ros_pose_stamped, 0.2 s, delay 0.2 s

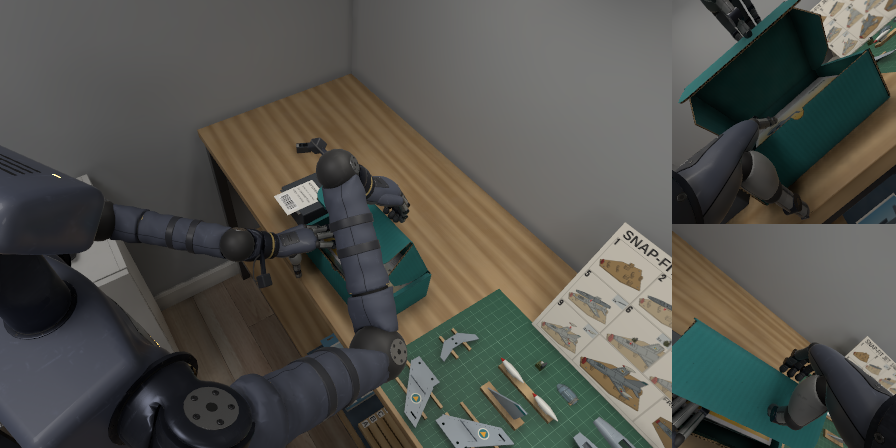R 611 -103 1051, -2 0 -100, 94 -34 -1, 50, tips 15 14 124, 21 79 126, 4 79 125, -13 80 121, -28 82 109. L 553 11 862, 36 -21 -91, -79 45 -41, 96, tips 16 12 123, 25 -131 110, 4 -139 113, -17 -138 104, -34 -113 96. Base. Camera 26 -460 1837, 51 40 -76, 61 -79 -1
right_pose: {position: {x: 0.6112, y: -0.1026, z: 1.0514}, orientation: {x: -0.819, y: -0.574, z: 0.006, w: 0.005}}
right_gripper: {position: 0.0501}
right_thumb: {thumb_x: 0.0147, thumb_y: 0.0143, thumb_z: 0.1241}
right_index: {index_x: 0.0211, index_y: 0.0793, index_z: 0.1259}
right_middle: {middle_x: 0.0037, middle_y: 0.0795, middle_z: 0.1253}
right_ring: {ring_x: -0.0125, ring_y: 0.0797, ring_z: 0.1214}
right_little: {little_x: -0.0278, little_y: 0.0818, little_z: 0.1092}
left_pose: {position: {x: 0.5526, y: 0.0106, z: 0.8621}, orientation: {x: -0.489, y: 0.846, z: -0.184, w: 0.106}}
left_gripper: {position: 0.0960}
left_thumb: {thumb_x: 0.0156, thumb_y: 0.0121, thumb_z: 0.1226}
left_index: {index_x: 0.0246, index_y: -0.1305, index_z: 0.1102}
left_middle: {middle_x: 0.0040, middle_y: -0.1394, middle_z: 0.1127}
left_ring: {ring_x: -0.0167, ring_y: -0.1383, ring_z: 0.1042}
left_little: {little_x: -0.0337, little_y: -0.1128, little_z: 0.0963}
base: {forward: 0.0000, left: 0.0000, turn_left: 0.000}

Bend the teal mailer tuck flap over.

right_pose: {position: {x: 0.6119, y: -0.1027, z: 1.0505}, orientation: {x: -0.819, y: -0.573, z: 0.006, w: 0.004}}
right_gripper: {position: 0.0481}
right_thumb: {thumb_x: 0.0161, thumb_y: 0.0163, thumb_z: 0.1247}
right_index: {index_x: 0.0211, index_y: 0.0794, index_z: 0.1258}
right_middle: {middle_x: 0.0037, middle_y: 0.0791, middle_z: 0.1253}
right_ring: {ring_x: -0.0128, ring_y: 0.0793, ring_z: 0.1214}
right_little: {little_x: -0.0278, little_y: 0.0816, little_z: 0.1092}
left_pose: {position: {x: 0.5443, y: -0.0004, z: 0.8701}, orientation: {x: -0.507, y: 0.848, z: -0.135, w: 0.078}}
left_thumb: {thumb_x: 0.0155, thumb_y: 0.0118, thumb_z: 0.1227}
left_index: {index_x: 0.0247, index_y: -0.1345, index_z: 0.1063}
left_middle: {middle_x: 0.0040, middle_y: -0.1452, middle_z: 0.1095}
left_ring: {ring_x: -0.0166, ring_y: -0.1382, ring_z: 0.1044}
left_little: {little_x: -0.0344, little_y: -0.1149, little_z: 0.0941}
